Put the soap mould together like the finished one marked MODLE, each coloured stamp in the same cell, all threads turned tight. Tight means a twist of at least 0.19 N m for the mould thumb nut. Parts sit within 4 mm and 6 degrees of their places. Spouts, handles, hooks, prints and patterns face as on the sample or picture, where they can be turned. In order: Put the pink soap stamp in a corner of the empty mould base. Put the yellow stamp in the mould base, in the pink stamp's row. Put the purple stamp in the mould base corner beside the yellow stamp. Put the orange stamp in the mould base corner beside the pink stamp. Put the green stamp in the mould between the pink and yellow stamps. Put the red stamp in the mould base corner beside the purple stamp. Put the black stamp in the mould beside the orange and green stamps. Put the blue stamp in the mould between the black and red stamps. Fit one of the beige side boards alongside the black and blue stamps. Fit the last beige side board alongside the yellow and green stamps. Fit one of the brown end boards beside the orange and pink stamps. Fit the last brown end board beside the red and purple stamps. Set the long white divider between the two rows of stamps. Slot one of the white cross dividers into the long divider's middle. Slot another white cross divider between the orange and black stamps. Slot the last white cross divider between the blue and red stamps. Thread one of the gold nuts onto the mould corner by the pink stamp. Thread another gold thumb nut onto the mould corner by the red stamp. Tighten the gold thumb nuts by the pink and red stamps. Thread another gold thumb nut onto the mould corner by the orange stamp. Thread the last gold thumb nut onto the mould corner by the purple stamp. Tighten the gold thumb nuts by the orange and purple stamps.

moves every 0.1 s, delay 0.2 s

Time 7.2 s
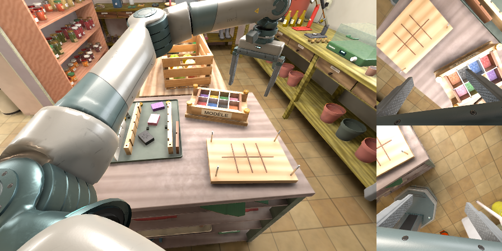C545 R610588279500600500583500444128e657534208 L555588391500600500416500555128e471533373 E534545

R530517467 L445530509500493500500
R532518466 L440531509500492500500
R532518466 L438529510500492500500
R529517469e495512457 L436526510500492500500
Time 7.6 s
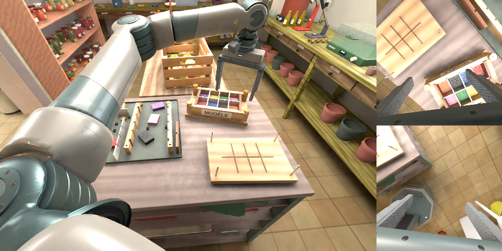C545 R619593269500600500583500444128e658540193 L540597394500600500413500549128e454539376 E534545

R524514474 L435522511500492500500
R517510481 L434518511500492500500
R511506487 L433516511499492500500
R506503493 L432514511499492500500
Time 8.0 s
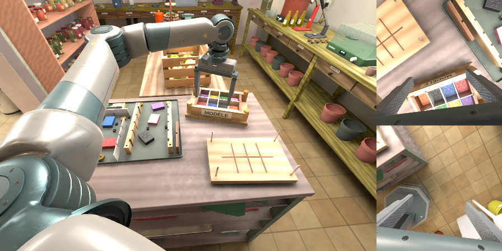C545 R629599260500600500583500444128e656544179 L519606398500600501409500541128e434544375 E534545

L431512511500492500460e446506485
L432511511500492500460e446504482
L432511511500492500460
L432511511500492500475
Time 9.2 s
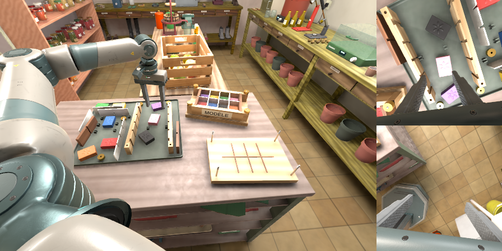C545 R632600258500600500583500444128e656545177 L458625408500600500401500516062e390553356 E534545

L499520499
L500510499
hold
hold
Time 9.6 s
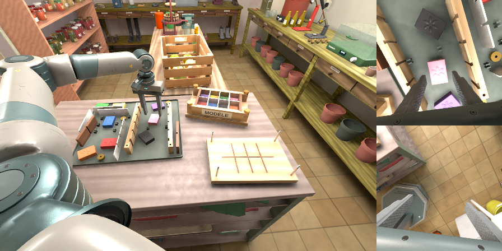C545 R631600258500600500583500444128e656545177 L456636409500600500401500515062e390555356 E534545

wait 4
R500499498 L500498499
L500497498
hold
R499499498
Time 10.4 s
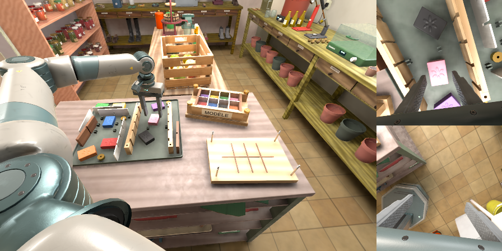C545 R632600258500600500583500444128e656545177 L456636409500600500401500515062e390556356 E534545

L500499499
hold
hold
L500503497500499500500
L501508495e502498502
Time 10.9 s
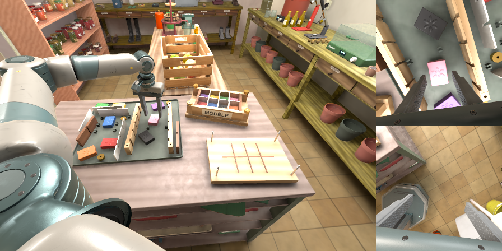C545 R631600257500600500583500444128e656545177 L456636408500600500401500515062e390555356 E534545

L501514495499499500500e503501502
L501518497499499500500e506503504
L500517498
L500513499
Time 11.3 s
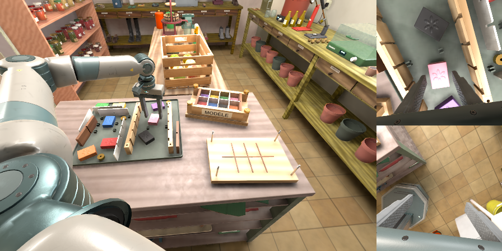C545 R631599257500600500583500444128e656545177 L456639407500600499401500514062e390555357 E534545

L499507499
hold
L500500499
L500500499500500500479
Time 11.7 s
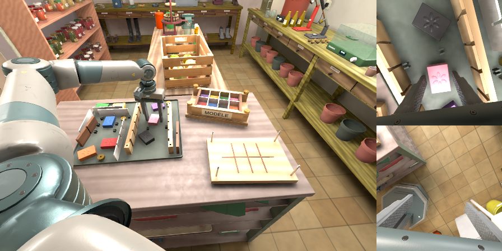C545 R631600257500600500583500444128e656545177 L456643407500600499401500514062e391557357 E534545

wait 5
L499499499
hold
hold
L499499499
hold
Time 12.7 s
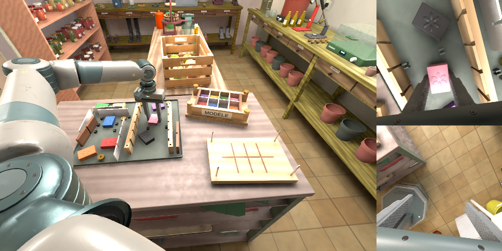C545 R631600257500600500583500444128e656545177 L456643407500600499401500514046e391557357 E534545

hold
L499492499
L499484499
L500466499
L502452498
L510441495
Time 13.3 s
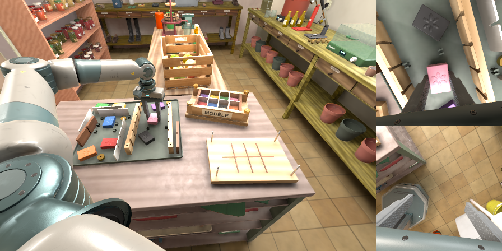C545 R631600257500600500583500444128e656545177 L456637407500600499401500514046e390556356 E534545

L522440490500499500500
L538451483500498500500
L553466478e530489519
L563481474500498500500e538490523
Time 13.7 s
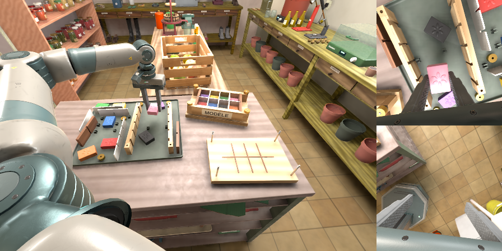C545 R631600257500600500583500444128e656545177 L462621405500600499401500513046e392552357 E534545

L567490472500498500500
L568495471500498500500
L568497471500498500500
L568498471500498499500
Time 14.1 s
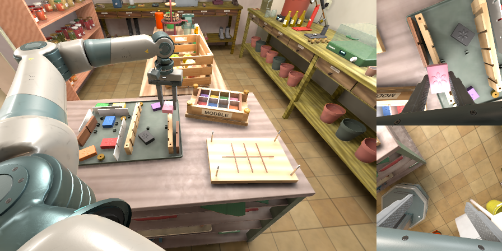C545 R631600257500600500583500444128e656545177 L486616396500600500400500510046e404548365 E534545

L569499472500498499500
L569499472500498499500
L569499471500497500500e564498517
L568499471e565496513
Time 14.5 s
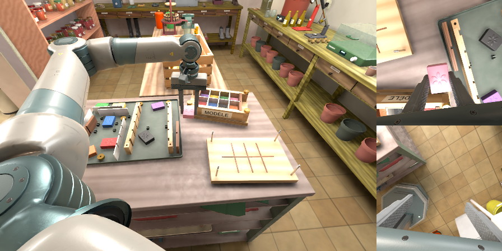C545 R631600257500600500583500444128e656545177 L506616388500600500400500508046e422549372 E534545

L568499471500497499500e565495510
L567500472
L568498472500498499500
L568498472501498499500
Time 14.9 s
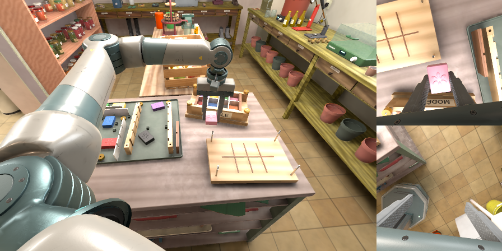C545 R631599257500600500583500444128e655545177 L528616379500600499400500505046e443547376 E534545

L568499472501498500500
L568498472501498499500
L567499472500498499500
L566503472500497499500
